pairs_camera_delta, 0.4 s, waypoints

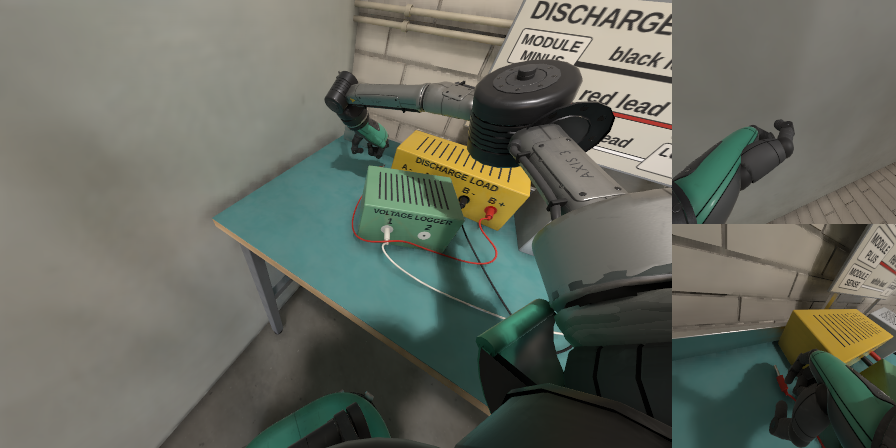R 93 -210 676, -10 46 88, 99 -5 14, 14, tips 17 26 106, 17 68 107, 7 44 74, -10 40 66, -22 39 60. L -233 -303 -211, 45 -88 17, 88 41 -25, 0, tips 51 -88 72, 17 -80 125, 4 -87 125, -13 -88 121, -28 -92 108. Base. Head -26 38. Camera 403, 7 -68 -73

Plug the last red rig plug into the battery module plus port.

R: position x=-1 y=+8 z=+15 rotation rx=-0.2 ry=+0.1 rz=+0.1 grip=+1 thumb thumb_x=+0 thumb_y=+0 thumb_z=+0 index index_x=+0 index_y=+0 index_z=+0 middle middle_x=+0 middle_y=+0 middle_z=+0 ring ring_x=+0 ring_y=+0 ring_z=+0 little little_x=+0 little_y=+0 little_z=+0 | L: position x=+0 y=+0 z=+0 rotation rx=+0.1 ry=+0.0 rz=+0.0 thumb thumb_x=+1 thumb_y=+0 thumb_z=+1 index index_x=+0 index_y=+0 index_z=+0 ring ring_x=-1 ring_y=+0 ring_z=+0 little little_x=+0 little_y=-1 little_z=-1 | base forward=+0 left=+0 turn_left=+0.0
